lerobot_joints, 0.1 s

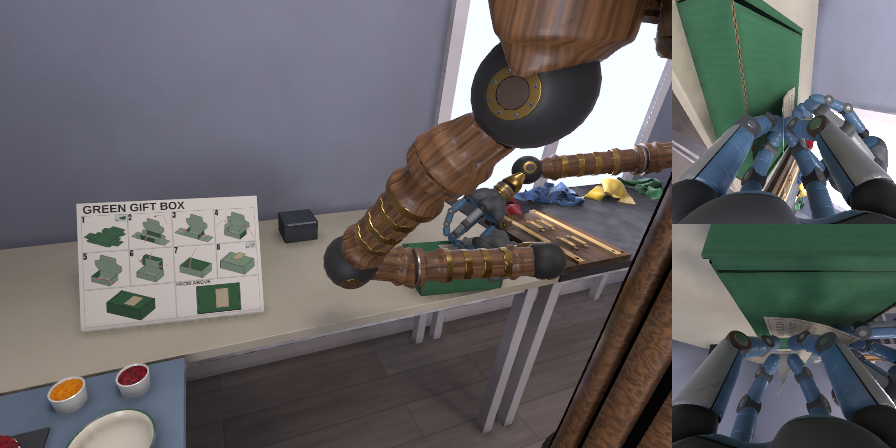R joints 66 71 -115 116 89 -40 -86, 557 -98 120, 8 69 -72, -63 59 50, 22, tips 0 -21 179, 21 0 179, 0 21 179, -21 0 179. L joints 27 40 -126 122 -32 -103 -44, 477 -92 108, 89 -10 -45, 40 67 63, 1, tips 0 9 179, 11 0 178, 0 -11 179, -11 -1 178. Torso joints 397. Base. Camera -253 597 632, 84 -32 -44, -34 -94 4
{"right_j1.pos": 66.3, "right_j2.pos": 70.9, "right_j3.pos": -114.7, "right_j4.pos": 116.2, "right_j5.pos": 89.3, "right_j6.pos": -40.2, "right_j7.pos": -85.7, "right_grip.pos": 11, "right_thumb_x.pos": 0.0, "right_thumb_y.pos": -20.9, "right_thumb_z.pos": 178.8, "right_index_x.pos": 20.7, "right_index_y.pos": 0.0, "right_index_z.pos": 179.0, "right_middle_x.pos": -0.2, "right_middle_y.pos": 20.6, "right_middle_z.pos": 178.7, "right_ring_x.pos": -20.9, "right_ring_y.pos": -0.1, "right_ring_z.pos": 178.7, "left_j1.pos": 27.3, "left_j2.pos": 40.3, "left_j3.pos": -125.6, "left_j4.pos": 121.9, "left_j5.pos": -31.8, "left_j6.pos": -103.3, "left_j7.pos": -43.6, "left_grip.pos": 0, "left_thumb_x.pos": 0.0, "left_thumb_y.pos": 9.4, "left_thumb_z.pos": 178.6, "left_index_x.pos": 10.7, "left_index_y.pos": -0.3, "left_index_z.pos": 178.5, "left_middle_x.pos": 0.1, "left_middle_y.pos": -10.9, "left_middle_z.pos": 178.8, "left_ring_x.pos": -10.5, "left_ring_y.pos": -0.6, "left_ring_z.pos": 178.3, "t1.pos": 396.6, "forward.pos": 0.0, "left.pos": 0.0, "turn_left.pos": 0.0}

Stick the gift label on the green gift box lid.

{"right_j1.pos": 66.1, "right_j2.pos": 69.7, "right_j3.pos": -115.7, "right_j4.pos": 115.1, "right_j5.pos": 87.8, "right_j6.pos": -39.5, "right_j7.pos": -85.9, "right_grip.pos": 11, "right_thumb_x.pos": 0.0, "right_thumb_y.pos": -21.0, "right_thumb_z.pos": 178.8, "right_index_x.pos": 21.2, "right_index_y.pos": -0.1, "right_index_z.pos": 178.7, "right_middle_x.pos": -0.2, "right_middle_y.pos": 20.9, "right_middle_z.pos": 178.8, "right_ring_x.pos": -21.1, "right_ring_y.pos": -0.2, "right_ring_z.pos": 178.4, "left_j1.pos": 27.3, "left_j2.pos": 40.3, "left_j3.pos": -125.5, "left_j4.pos": 121.9, "left_j5.pos": -31.7, "left_j6.pos": -103.3, "left_j7.pos": -43.6, "left_grip.pos": 0, "left_thumb_x.pos": 0.0, "left_thumb_y.pos": -7.5, "left_thumb_z.pos": 167.7, "left_index_x.pos": -8.3, "left_index_y.pos": 0.7, "left_index_z.pos": 166.5, "left_middle_x.pos": 1.0, "left_middle_y.pos": 9.2, "left_middle_z.pos": 166.6, "left_ring_x.pos": 11.4, "left_ring_y.pos": 0.4, "left_ring_z.pos": 163.4, "t1.pos": 396.6, "forward.pos": -0.1, "left.pos": -0.1, "turn_left.pos": 0.0}
